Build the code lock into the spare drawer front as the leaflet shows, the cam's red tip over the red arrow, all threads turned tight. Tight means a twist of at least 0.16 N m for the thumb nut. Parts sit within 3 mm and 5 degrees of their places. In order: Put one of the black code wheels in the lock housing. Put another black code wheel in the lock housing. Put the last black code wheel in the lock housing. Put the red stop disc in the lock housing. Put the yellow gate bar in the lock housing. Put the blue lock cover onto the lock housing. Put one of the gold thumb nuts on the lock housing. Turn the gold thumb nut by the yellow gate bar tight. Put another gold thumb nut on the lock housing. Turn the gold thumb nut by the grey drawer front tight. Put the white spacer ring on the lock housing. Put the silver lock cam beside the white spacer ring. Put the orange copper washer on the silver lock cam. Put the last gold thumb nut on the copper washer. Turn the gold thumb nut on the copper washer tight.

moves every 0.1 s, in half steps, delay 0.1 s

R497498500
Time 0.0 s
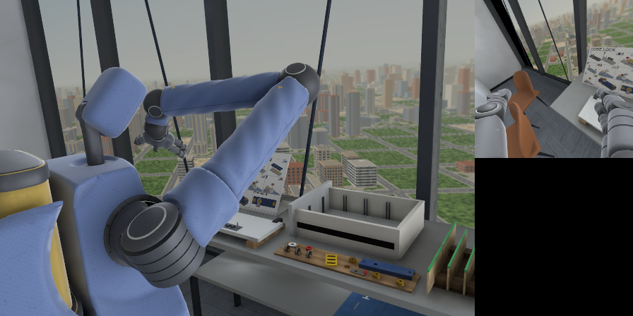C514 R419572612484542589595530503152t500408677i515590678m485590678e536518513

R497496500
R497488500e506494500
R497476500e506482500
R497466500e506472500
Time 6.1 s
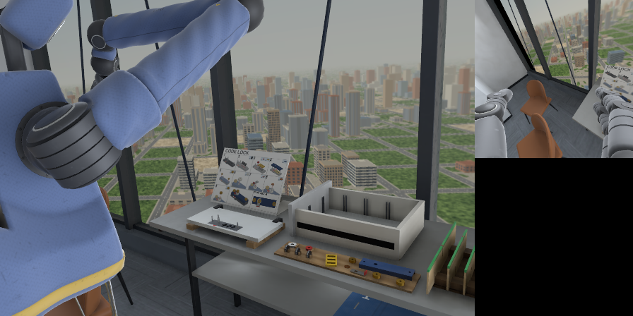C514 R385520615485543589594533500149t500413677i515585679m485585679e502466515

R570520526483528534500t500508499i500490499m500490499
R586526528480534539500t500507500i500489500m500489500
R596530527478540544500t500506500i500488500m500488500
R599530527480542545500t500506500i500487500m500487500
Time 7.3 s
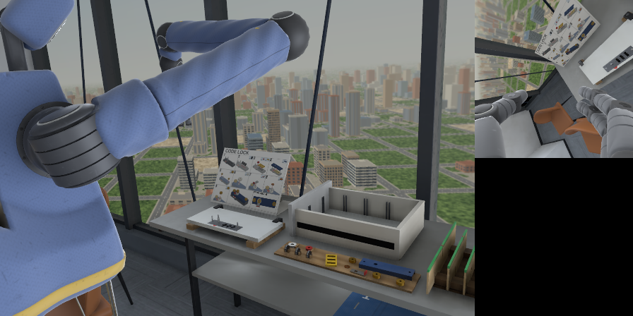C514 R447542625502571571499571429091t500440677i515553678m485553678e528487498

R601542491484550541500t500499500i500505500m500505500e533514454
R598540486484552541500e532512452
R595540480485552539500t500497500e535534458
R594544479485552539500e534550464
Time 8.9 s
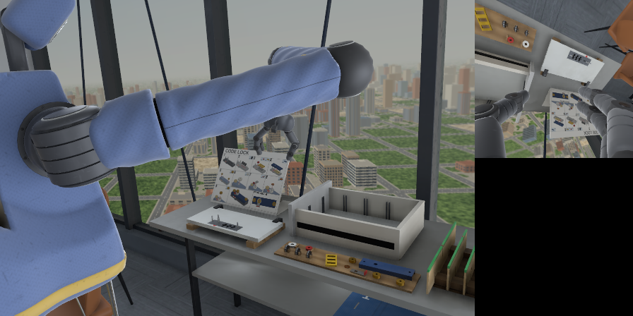C514 R532585593487592536416470545090t500443677i515555678m485555678e553511453

R576548435483558534500e513524448
R573546432481558532500e512520446
R570544429481558532500e512534449
R567546426480558531500e511540453
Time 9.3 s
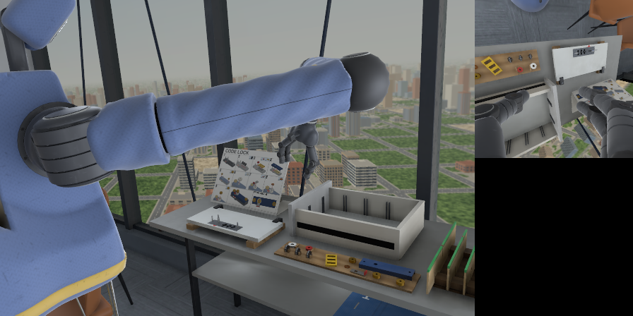C514 R549596578478592532454461579090t500443677i515555678m485555678e556517441

R566544425480558531500e508520448
R563544422478560532500e506518449
R562542417478558532500e506530449
R558542416478558532500e503526452
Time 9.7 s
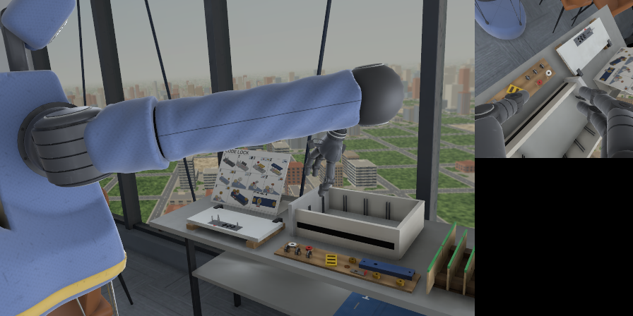C514 R562605563470590531497467594090t500443677i515555678m485555678e557520432

R555540416478556529500e502514451
R549538419480554528500e501522452
R539532428481546524500
R530524442484536521500
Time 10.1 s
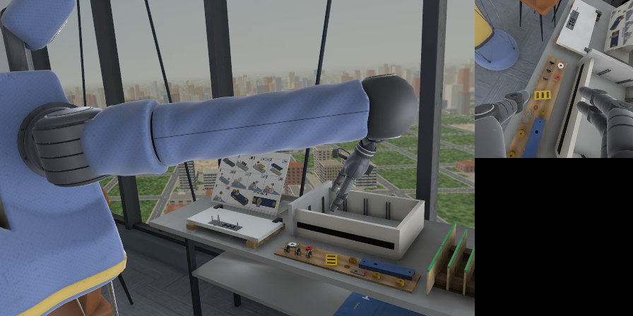C514 R574614545462587532543486589090t500443677i515555678m485555678e557525419

R519514462490524513500e499512484
R510508476493514507500e502498493
R503500489497506503500
hold
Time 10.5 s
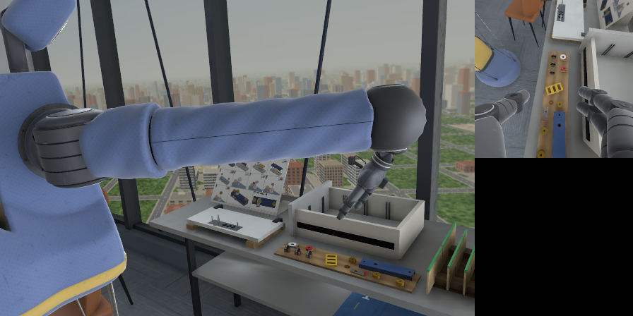C514 R580619535459585533562499579090t500443677i515555678m485555678e557528414

hold
hold
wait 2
R494494500
R493494501
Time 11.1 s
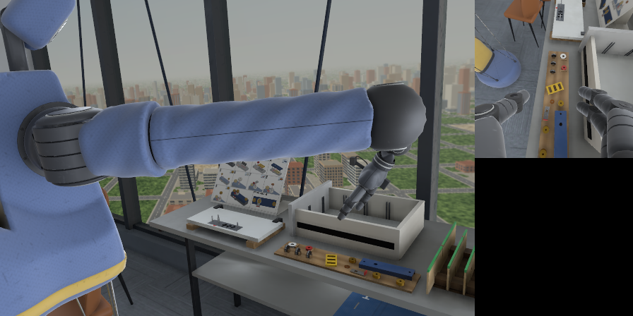C514 R580619534459585533562500578090t500443677i515555678m485555678e557528413

R493494501
hold
hold
R496498501t500501500i500499500m500499500
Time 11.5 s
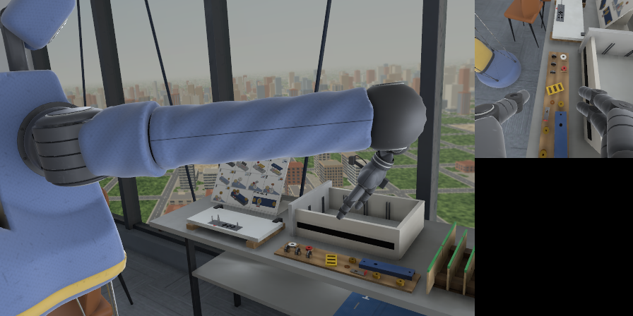C514 R579619535459585533562500578090t500443677i515555678m485555678e557528413

R491502503t500509500i500491500m500491500
R486506508501498501500t500512500i500488500m500488500
R477514514504498501500t500512500i500488500m500488500
R469522519504496501500t500512500i500488500m500488500
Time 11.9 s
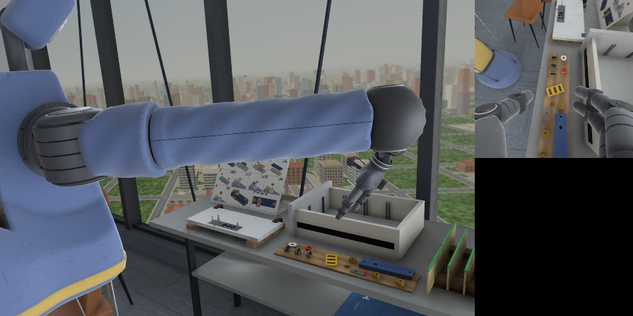C514 R578620536458584533561499579072t500452677i515546678m485546678e557528414

R464526521507496502500t500512500i500488500m500488500
R463526525508494503500t500512500i500488500m500488500
R461528524510494502500t500512500i500487500m500487500
R461528526511494503500t500504499i500497499m500497499
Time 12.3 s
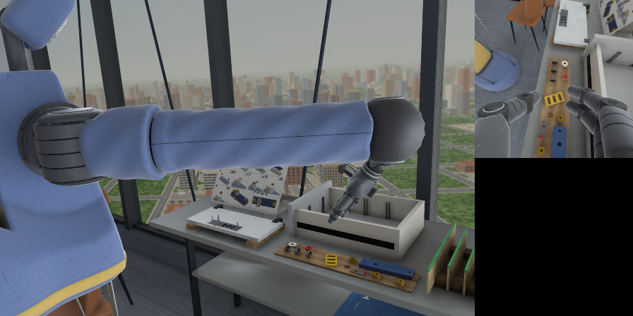C514 R570626541455582536558496581044t500466677i515533678m485533678e557534414

R461530524511494503500t500513496i500490497m500490497e503528506
R461528524511492503500t500502499i500498499m500498499e500526508
R461528524513492504500t500510497i500491498m500491498e498530507
R461528524514494503500t500498502i500500501m500500501
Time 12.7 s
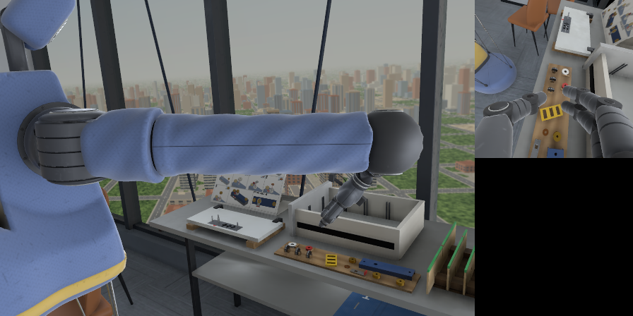C514 R561634548451577540553490584026t500475675i515524677m485524677e557541415

R463528525513494502500t500504500i500498500m500498500
R463528525513494502500t500495502i500503502m500503502
R461530524514494503500t500497501
R461530524514494503500
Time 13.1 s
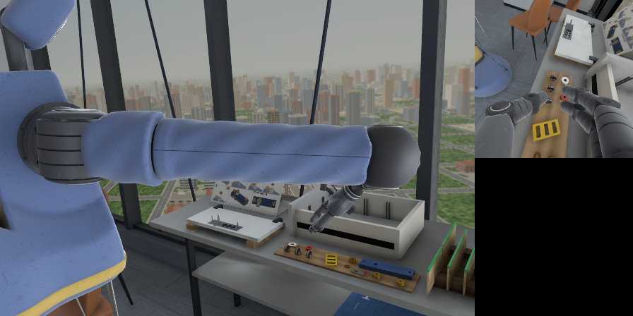C514 R555640553448573544549484585026t500476676i515524677m485524677e557546416

R463528525511494503500
R461528526511494503500
R461528526510496502500
R461530524510496502500e496528513
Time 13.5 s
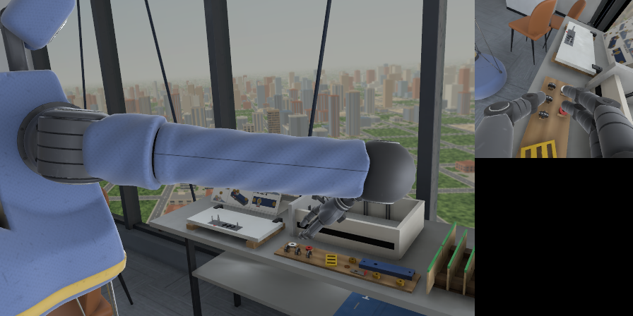C514 R547647558444568547546477586029t500474676i515525678m485525678e556553417

R466528519510496502500
R470528518508498500500
R481522512
R493516504
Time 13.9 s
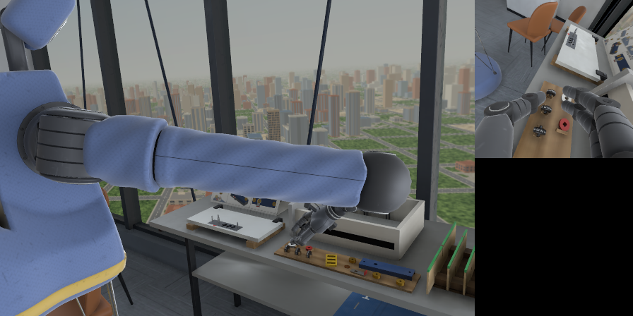C514 R540654563442565550544473586029t500474676i515525678m485525678e555559419

R497506500
R497500500500500500500
hold
hold
R499506496
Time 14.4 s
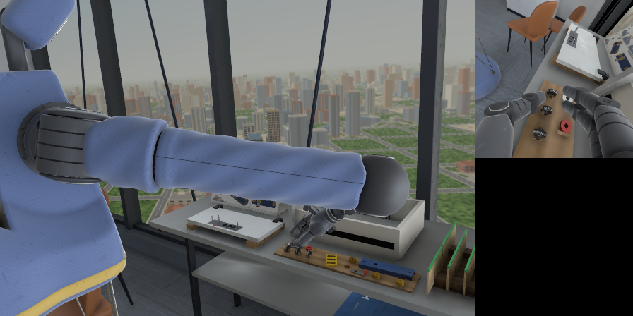C514 R540656563442564550544472586029t500474676i515525678m485525678e555561420

R500514494
R500522494
R499526496
R499528496
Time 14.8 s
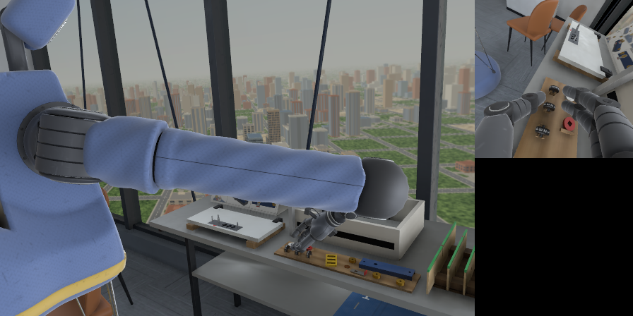C514 R541661562442564550544472586029t500474676i515525678m485525678e554563420

R499524499
R497516500
R497510500
R497504500
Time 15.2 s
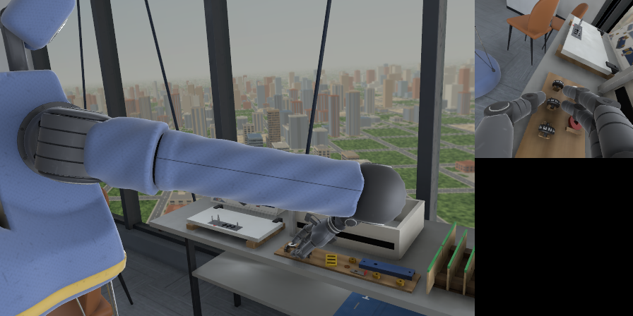C514 R541665562442564550544472586029t500474676i515525678m485525678e554565421

R497500500
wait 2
Rt500504500i500495500m500495500
hold
Ri500495500m500495500
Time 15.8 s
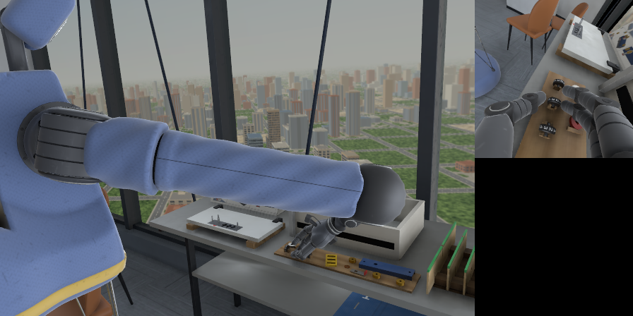C514 R541666562442565550544472586026t500475676i515523678m485523678e554566421

Rt500504501i500495500m500499500
R497498500t500504501i500495500
Rt500505500
Rt500506497i500496498m500493498
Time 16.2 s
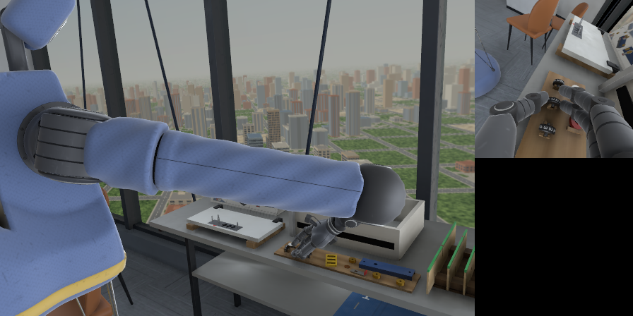C514 R541666562442565550544472586018t500479677i515517678m485522679e554566421

Rt500511494i500492496m500486495
Rt500513494i500490496m500484495
Rt500511495i500493497m500485495
Rt500513495i500495498m500483494
